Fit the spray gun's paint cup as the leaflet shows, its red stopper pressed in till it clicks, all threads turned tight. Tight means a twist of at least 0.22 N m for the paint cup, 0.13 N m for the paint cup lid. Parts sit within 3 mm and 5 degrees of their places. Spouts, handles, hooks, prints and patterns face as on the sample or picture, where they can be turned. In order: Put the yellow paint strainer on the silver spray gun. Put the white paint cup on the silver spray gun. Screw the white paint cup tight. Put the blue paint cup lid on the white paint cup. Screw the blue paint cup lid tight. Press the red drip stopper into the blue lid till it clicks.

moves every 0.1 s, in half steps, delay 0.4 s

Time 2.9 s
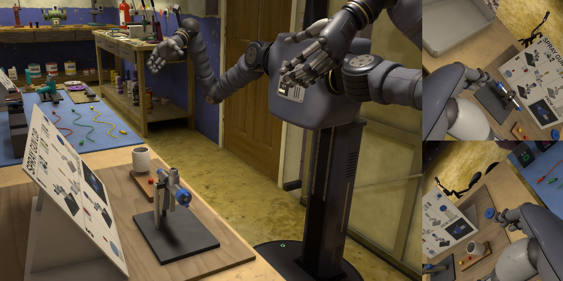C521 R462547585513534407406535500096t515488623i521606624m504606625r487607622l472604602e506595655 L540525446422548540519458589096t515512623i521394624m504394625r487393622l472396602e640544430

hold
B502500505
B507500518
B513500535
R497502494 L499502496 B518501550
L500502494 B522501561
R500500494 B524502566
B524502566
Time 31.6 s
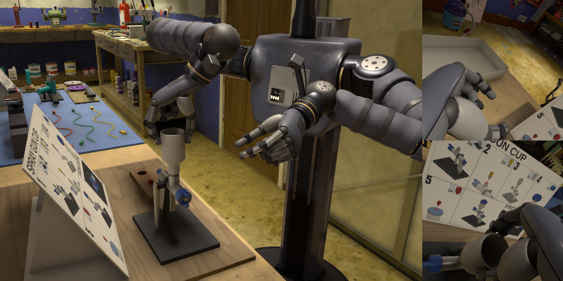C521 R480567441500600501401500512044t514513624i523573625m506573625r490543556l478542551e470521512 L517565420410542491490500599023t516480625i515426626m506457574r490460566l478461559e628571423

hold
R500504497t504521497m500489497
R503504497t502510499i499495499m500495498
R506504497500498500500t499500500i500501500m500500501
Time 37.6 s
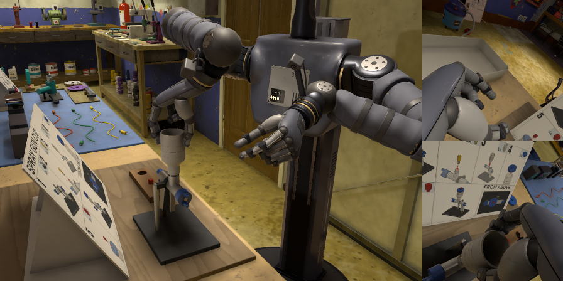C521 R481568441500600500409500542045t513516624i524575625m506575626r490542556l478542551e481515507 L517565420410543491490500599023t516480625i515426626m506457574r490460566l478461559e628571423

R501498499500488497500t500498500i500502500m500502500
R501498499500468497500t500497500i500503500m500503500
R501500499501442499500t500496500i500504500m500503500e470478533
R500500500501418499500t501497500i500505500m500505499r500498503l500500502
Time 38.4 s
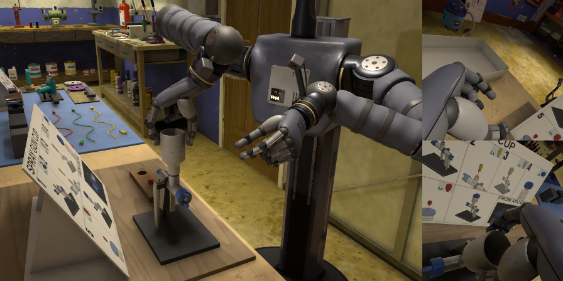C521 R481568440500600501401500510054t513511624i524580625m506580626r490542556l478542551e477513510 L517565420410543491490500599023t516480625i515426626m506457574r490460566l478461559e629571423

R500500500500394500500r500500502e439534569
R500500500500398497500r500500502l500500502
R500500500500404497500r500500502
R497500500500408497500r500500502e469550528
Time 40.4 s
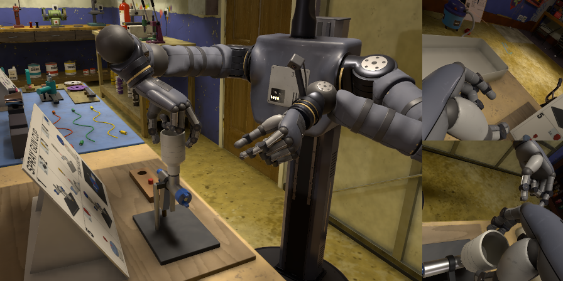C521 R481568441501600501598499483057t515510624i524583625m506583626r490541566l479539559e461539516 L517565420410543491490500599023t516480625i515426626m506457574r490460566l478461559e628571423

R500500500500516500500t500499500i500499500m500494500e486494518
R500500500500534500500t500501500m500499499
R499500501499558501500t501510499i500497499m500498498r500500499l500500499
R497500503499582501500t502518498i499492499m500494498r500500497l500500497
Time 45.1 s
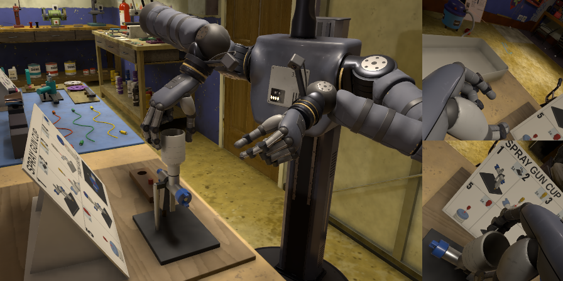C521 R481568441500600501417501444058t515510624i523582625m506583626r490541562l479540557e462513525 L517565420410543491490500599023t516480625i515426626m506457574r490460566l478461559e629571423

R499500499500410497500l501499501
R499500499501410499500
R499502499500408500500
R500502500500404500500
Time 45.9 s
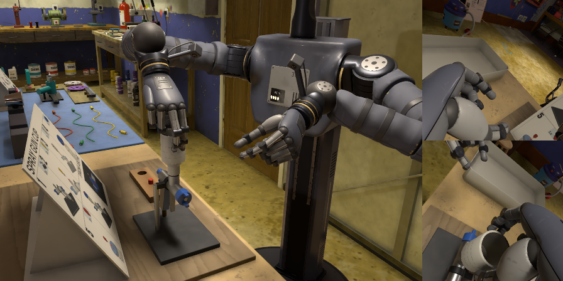C521 R481568441500600501547501412057t515511624i523582625m507583626r490540566l479539560e448533536 L517565420410543491490500599023t516480625i515426626m506457574r490460566l478461559e628571423

R501498501499460501500
hold
R499502501501498501500
hold
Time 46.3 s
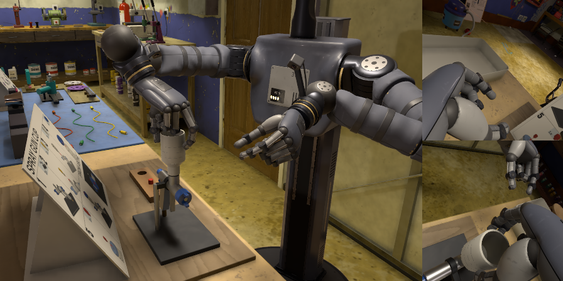C521 R481568441501600501594499465057t515511624i523582625m507583626r490540566l479539560e456539521 L517565420410543491490500599023t516480625i515426626m506457574r490460566l478461559e628571423

R501500499500500500500
Rt500504500i500496500m500495500
R499500501500502500500t500505500i500495500
R499500501500504500500t500505500i500495500m500494500
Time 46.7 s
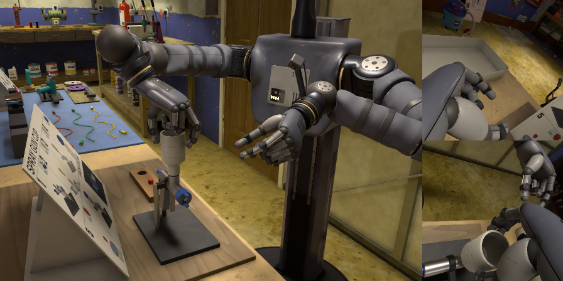C521 R481568441500600501599500483057t515511624i523582625m507583626r490540566l479539560e460538517 L517565420410543491490500599023t516480625i515426626m506457574r490460566l478461559e628571423

R500500500500508500500t500504500i500495500m500494500
R500500500500514500500t501500500i500499500m500499499
R499500501500534500500t501508499i500497499m500497498r500500499l500500499
R497500500500558500500t501516498i499494499m500494498r500500497l500500497
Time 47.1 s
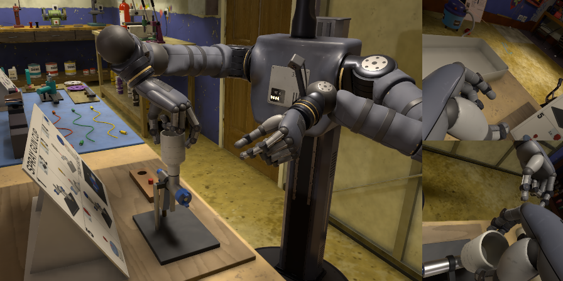C521 R481568441500600501598500482051t515514624i523579625m506579626r490540566l479539560e460538517 L517565420410543491490500599023t516480625i515426626m506457574r490460566l478461559e628571423

R499500501499582501500t502521496i499491499m499491498e453490570
R500500500500598503500r500500497l501500497
R501500501500598500500t501520496i499489498m500489498r500500497l501501497e471454567
R501500499499594499500i499488498r500500497
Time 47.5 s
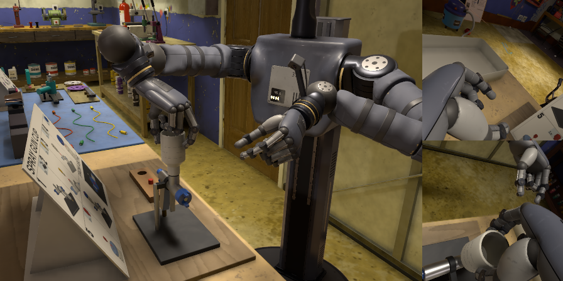C521 R481568441500600501595500469047t515514624i524577625m507577625r490540566l479539560e457539520 L517565420410542491490500599023t516480625i515426626m506457574r490460566l478461559e629571423

R501500499500590500500r500500497l500500498
R501498499500590500500r500500497l500500498
R500500500500592500500e521438497
R503500500500594500500
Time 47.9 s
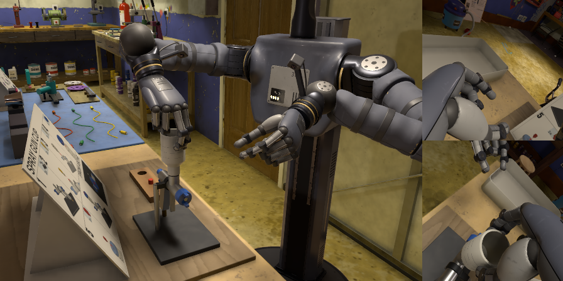C521 R481568441499600501555501416045t515517624i524577625m506576625r490540562l479539556e449533535 L517565420410543491490500599023t516480625i515426626m506457574r490460566l478461559e629571423

R501500499500598500500t502521496i499490498r500501498l500501499
R501500499500604500500e552454444
R501500499501608499500
R501500499503608500500t503521496r499501499l500501499e570474425
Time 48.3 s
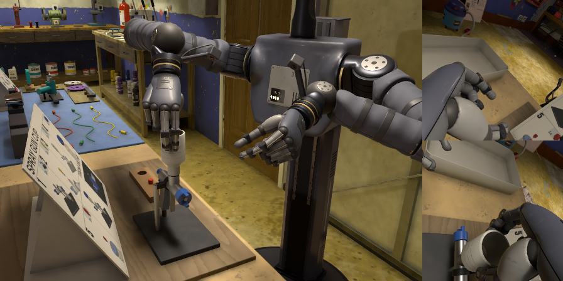C521 R481568441500600501490501401044t514516624i524576625m507576625r490540558l479540553e450521539 L517565420410543491490500599023t516480625i515426626m506457574r490460566l478461559e629571423

R501500499501608501500
R501500499501610501500e580492425
R500500497501606499500i498491499r500502499
R500498497500590500500
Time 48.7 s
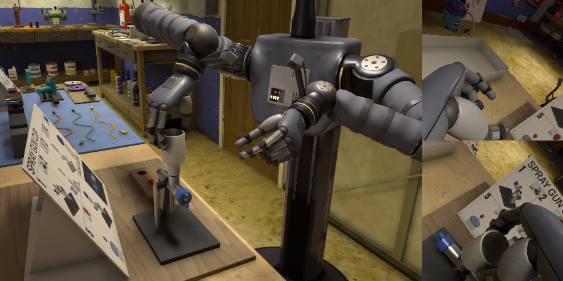C521 R481568441501600500424501435044t514516624i524576625m507576625r491541557l479541552e461511528 L517565420410543491490500599023t516480625i515426626m506457574r490460566l478461559e628571423

R501498499500570500500e532544452
R501500499501540499500t506521496
hold
hold
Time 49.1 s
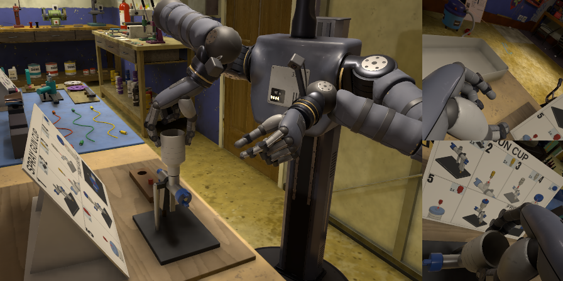C521 R481568441500600500401500510044t513516624i524576625m507576625r490542556l478542551e476510513 L517565420410542491490500599023t516480625i515426626m506457574r490460566l478461559e628571423

hold
Rt503516498i499492499m500493498e496508498
Rt501505500i500497500m500497500
R500500497500496497500t500499500i500501500m500501500
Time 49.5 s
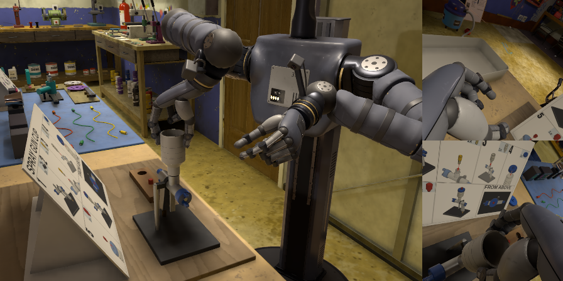C521 R481568441499600500409499542045t514516624i523576625m506576626r490543556l478542551e481516507 L517565420410543491490500599023t516480625i515426626m506457574r490460566l478461559e628571423

R500500497500488497500t500498500i500502500m500502500
R501500499500466497500t500497500i500503500m500503500e488476519
R501500499501442499500t501496500i500504500m500504500e478462536
R501500501501420499500i500505500m500505500r500498504l500499501
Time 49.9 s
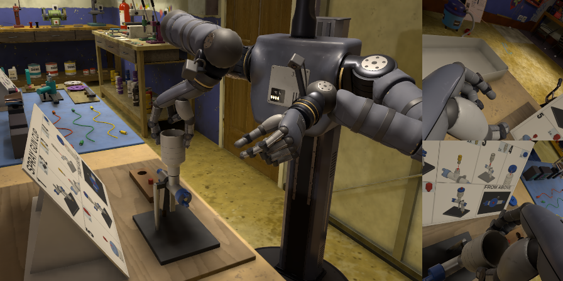C521 R481568441499600500409499542046t514515624i523576626m506576626r490543556l478542551e480517506 L517565420410542491490500599023t516480625i515426626m506457574r490460566l478461559e629571423

R500500503500402497500i500503500l501498505
R500500503500394497500t501500500r500498507l500499504
R500500503499392499500r500500504l500499503
R500500500499392499500r500500502l500500502e431524573
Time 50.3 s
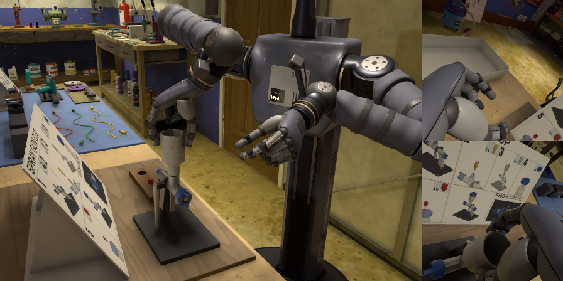C521 R481568440499600500402499518053t514512624i523580626m506580626r490543556l478542551e477512511 L517565420410543491490500599023t516480625i515426626m506457574r490460566l478461559e629571423

R500500500500394497500m500499500r500500502
R500500500500398497500l501500502
R500500500499404499500r500500502e460544545
R499500499499408499500m500500499r500500502l500500502
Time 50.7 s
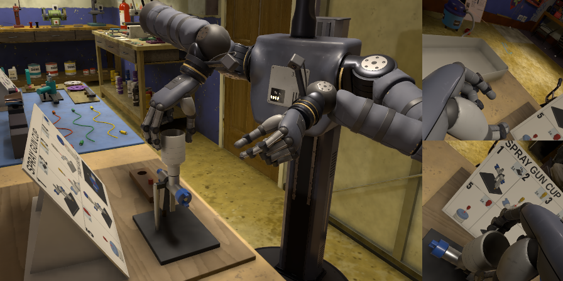C521 R481568441500600501417500444057t515510624i524582626m506583626r490541562l478540555e462512526 L517565420410543491490500599023t516480625i515426626m506457574r490460566l478461559e629571423

R499500499500410497500
R499500499500410497500l500500501e486572488
R499500499500408500500
R499502501500404500500
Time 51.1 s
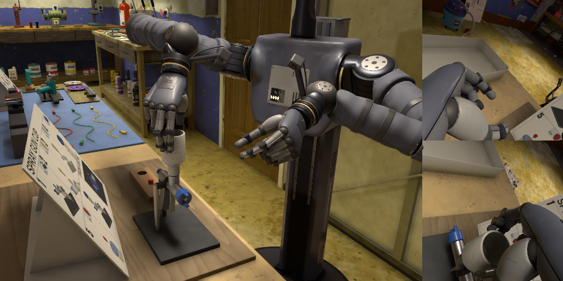C521 R481568441500600501481501402057t515511624i524582626m506583626r490541564l479539558e451520538 L517565420410543491490500599023t516480625i515426626m506457574r490460566l478461559e629571423

R500502500500398500500
R501502499499396499500
R501500499499410499500
R501500501500430500500
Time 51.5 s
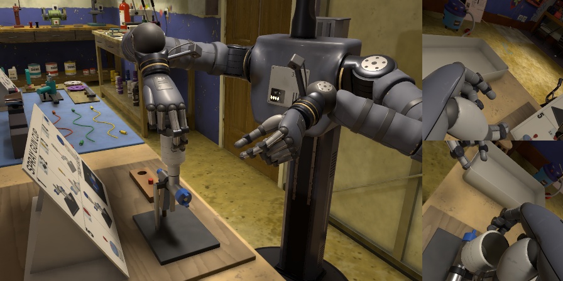C521 R481568441500600501547501412057t515511624i523582626m506583625r490541566l478539559e448534536 L517565420410543491490500599023t516480625i515426626m506457574r490460566l478461559e628571423

R501500501500460500500
hold
hold
hold
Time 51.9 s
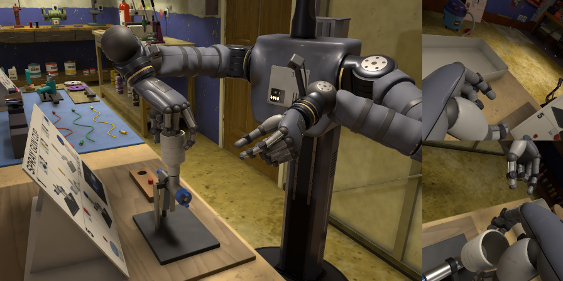C521 R481568441501600500594499466057t515511624i523582626m506583625r490541566l478539559e457540521 L517565420410543491490500599023t516480625i515426626m506457574r490460566l478461559e628571423

Rt500504500i500496500m500496500
R500498500500502503500t500505500m500495500
R500498500500508503500t500505500i500495500e492492512
R499500501500516500500t500504500i500495500m500496500
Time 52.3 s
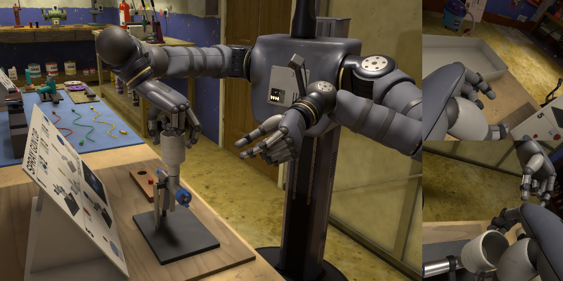C521 R481568441501600501599499483057t515511624i523582626m506583625r490541566l478539559e461540516 L517565420410543491490500599023t516480625i515426626m506457574r490460566l478461559e628571423

R499500501500536500500t500499500i500494500m500496500
R500500500500558500500i500500499m500499500
R499500501500580500500t501508499i500497499m500498499e454492569
R499500501500598500500t502517498i499494499m500495499r500500497l501500498
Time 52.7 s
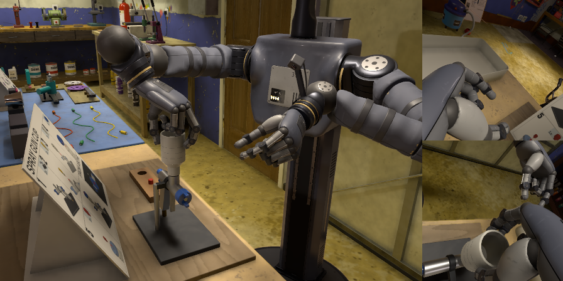C521 R481568441500600501598500480049t515514624i523578626m506578625r490541566l478539559e460539517 L517565420410543491490500599023t516480625i515426626m506457574r490460566l478461559e628571423

R500500503499600501500t502522496i499490499m500492498e469462566
R501498501499594501500r500500497l501500497e483446553
R503500500500590500500t502520496i499488498m500490498r500500497
R503500500500590500500l500500498
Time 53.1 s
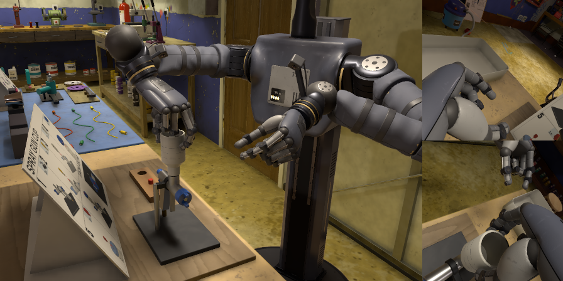C521 R481568441500600501582501443048t514514624i524577625m506577625r490541566l478539559e452538527 L517565420410543491490500599023t516480625i515426626m506457574r490460566l478461559e629571423

R501500499500590500500r500500497l500500498e519442497
R501500499499594501500
R503500500500598503500r500501497l500501498
R501500499501602501500e552454444
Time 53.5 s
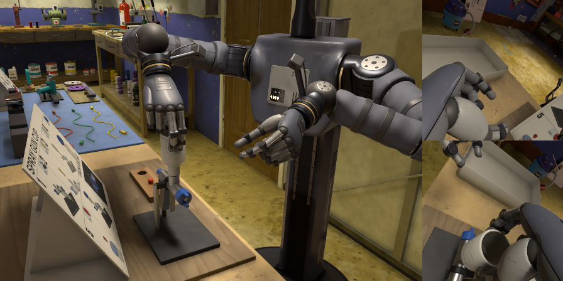C521 R481569441500600501524501403045t514517624i524576625m506576625r490541562l479539556e448529538 L517565420410543491490500599023t516480625i515426626m506457574r490460566l478461559e629571423

R503500497501606501500
R501498499501610501500t504521496r499501498l500501498
R501500499501610501500e577478422
R500500497501608501500
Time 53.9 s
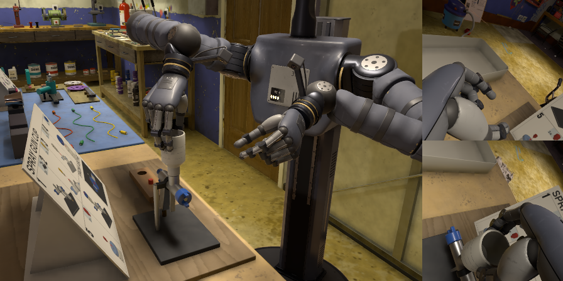C521 R481569441501600500455501411045t514516624i524576625m506576625r490541559l479540554e454517535 L517565420410543491490500599023t516480625i515426626m506457574r490460566l478461559e629571423

R502498496501606501500e577506427
R502498496503592500500
R500498497501570501500e539534451
R501498499501540501500
